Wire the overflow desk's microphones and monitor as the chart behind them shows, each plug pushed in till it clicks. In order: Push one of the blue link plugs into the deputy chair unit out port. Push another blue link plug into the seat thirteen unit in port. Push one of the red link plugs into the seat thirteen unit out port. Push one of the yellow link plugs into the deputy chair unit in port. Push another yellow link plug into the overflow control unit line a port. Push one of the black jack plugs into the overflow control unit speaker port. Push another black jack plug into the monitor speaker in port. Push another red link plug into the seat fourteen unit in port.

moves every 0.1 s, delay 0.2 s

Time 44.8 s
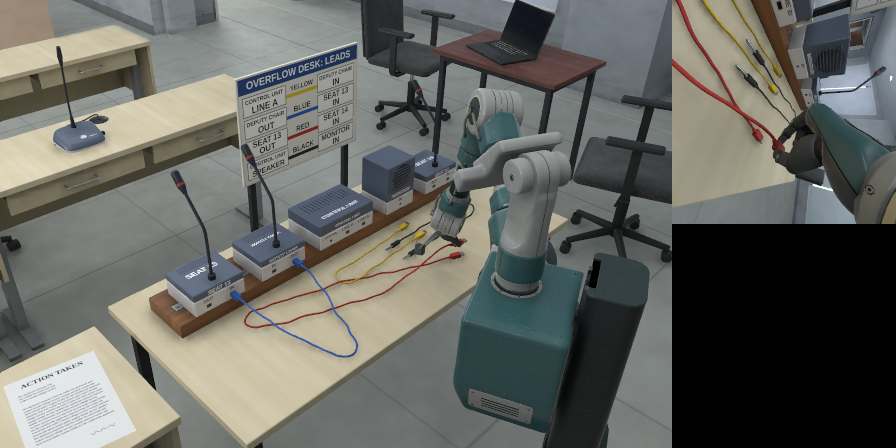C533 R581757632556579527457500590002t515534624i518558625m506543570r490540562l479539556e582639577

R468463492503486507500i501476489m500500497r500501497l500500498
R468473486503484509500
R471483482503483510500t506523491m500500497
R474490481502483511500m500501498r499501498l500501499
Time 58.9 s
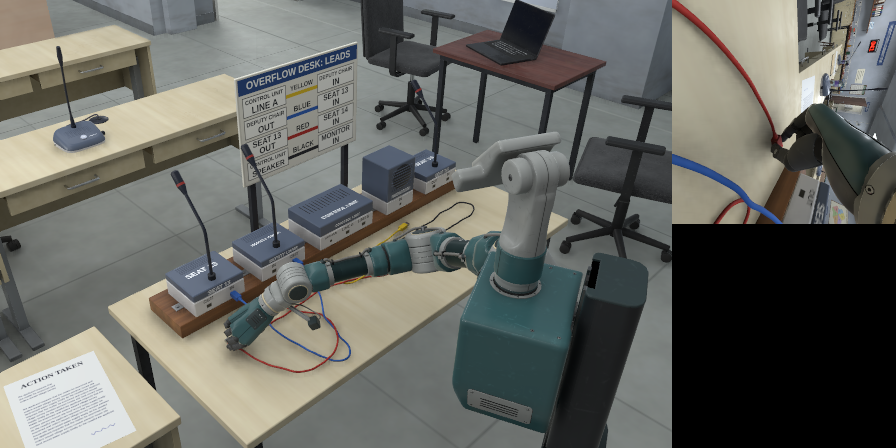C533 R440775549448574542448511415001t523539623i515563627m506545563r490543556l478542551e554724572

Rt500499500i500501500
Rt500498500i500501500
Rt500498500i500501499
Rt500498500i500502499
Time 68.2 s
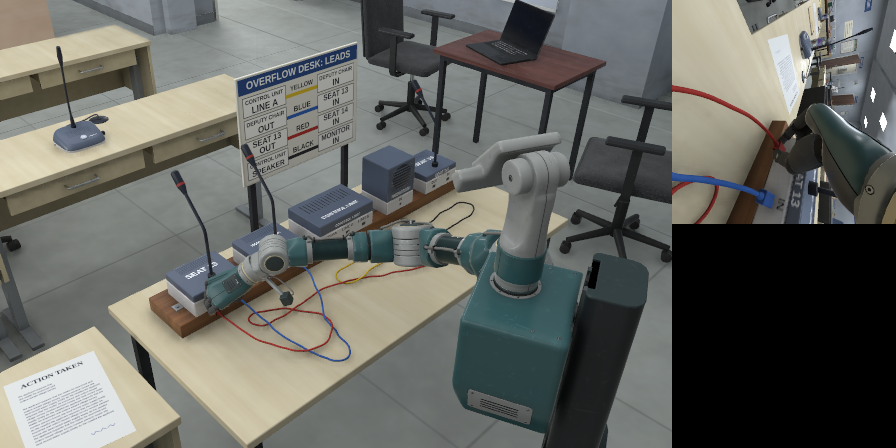C533 R427764565459581541427497432004t516533624i516557626m507545562r490543556l478541551e544719569

hold
hold
R501499499500500500500
hold
hold
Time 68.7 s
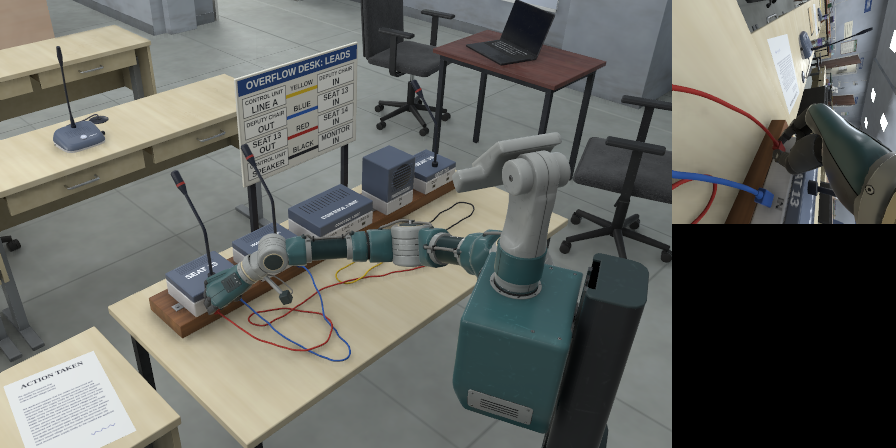C533 R426764565459581541427497431004t516533624i516557626m507545562r490543556l478541551e544718569

hold
R501499499
hold
hold
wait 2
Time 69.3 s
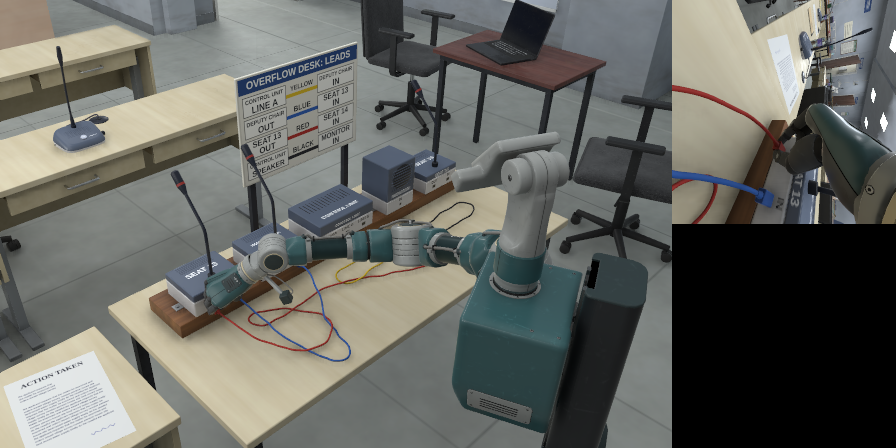C533 R426764565459582540428497431004t516533624i516557626m507545562r490543556l478541551e544718569

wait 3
Rt503524491i505475489
Rt501510497i502490497
Rt500499500i500501500
Rt500499500i500501500
Rt500498500i499501500
Rt500498500i500501500
Rt500496500i499503499
Rt500497500i500503499
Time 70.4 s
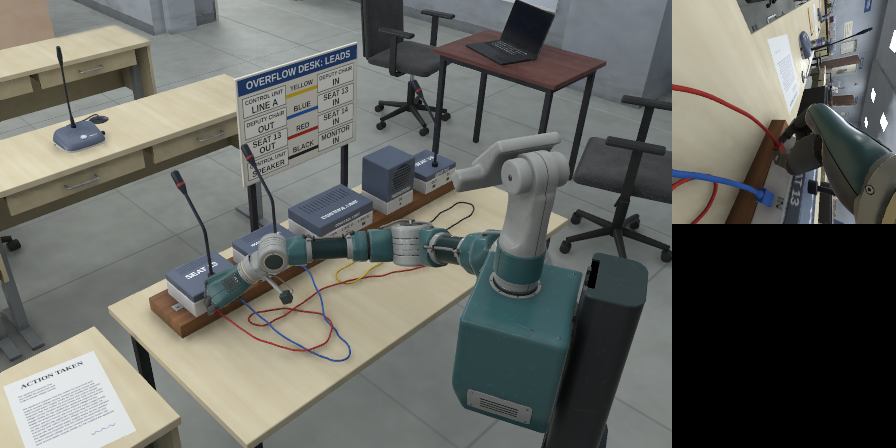C533 R427764565459582540427497431007t515530624i516560626m507545562r490543556l478541551e544718569

Rt500499500
Rt500501500i500503500m500500502r500499502l500499502
Rt500502500m500499507r500498506l500498505
Ri500501500m500499505r500499504l500499504
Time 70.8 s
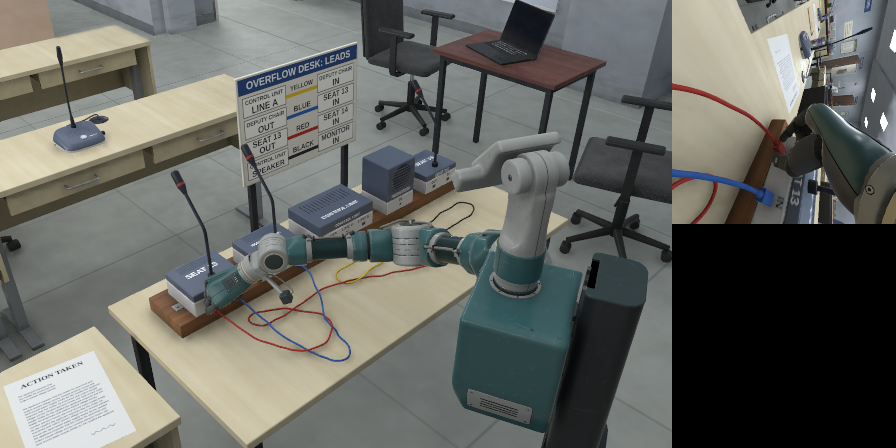C533 R427764565459582541427497431012t515528624i516563625m507545562r490543556l478541551e544718569

R501499498m499499507r500497504
R504500496m499499505r500498504l501499503
R507501494m500500505
R509501492501501500500l501499503
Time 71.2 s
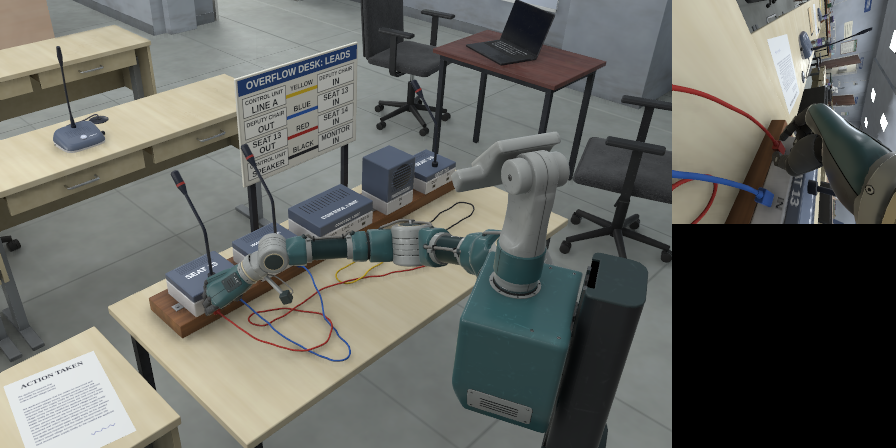C533 R427764565459582540427497431010t515529624i516565625m506544570r490540562l478540555e544718569

R510500490m500500502r500501501
R507499491r500501501
Rr500501501l500500501
hold
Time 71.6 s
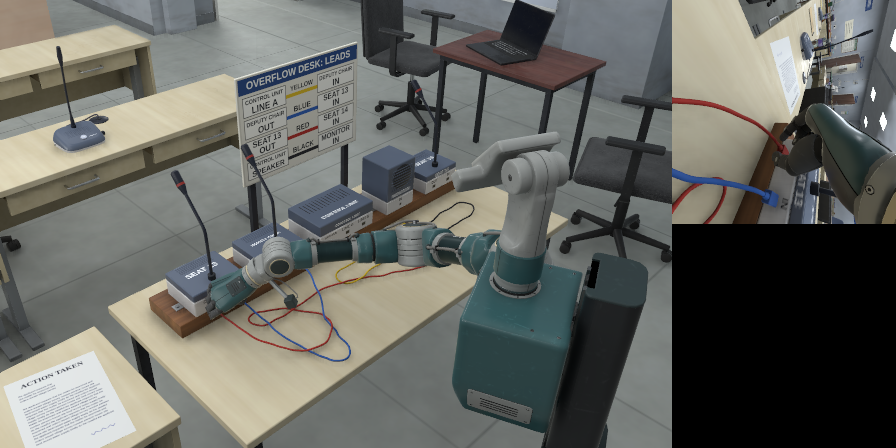C533 R430765562459581541427498432010t515529624i516565625m506543574r490540565l479539558e547719571

Rr500500501
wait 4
R501500498
hold
hold
hold
Rt500504500i500495500
hold
Rt500504500i500495500
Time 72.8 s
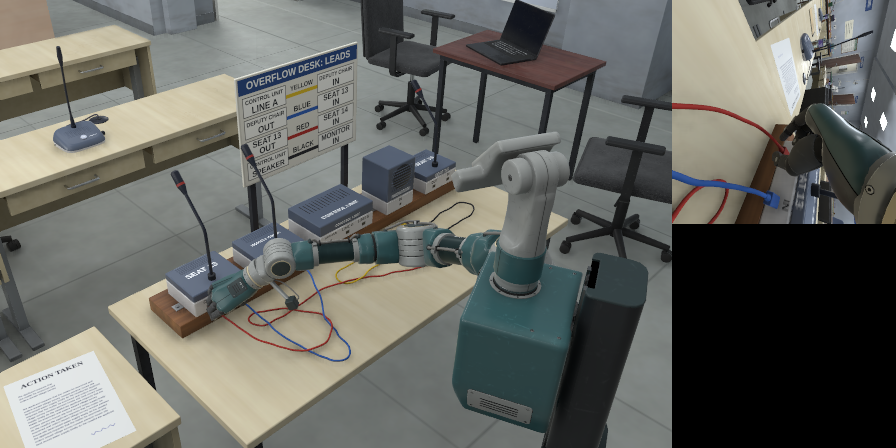C533 R430765562459581541427498432010t515529624i516565625m506543574r490540566l479539559e547720571

Rt499504500i500495500
Ri500495500
Rt500504500i501495500
Rt500504500i501494500
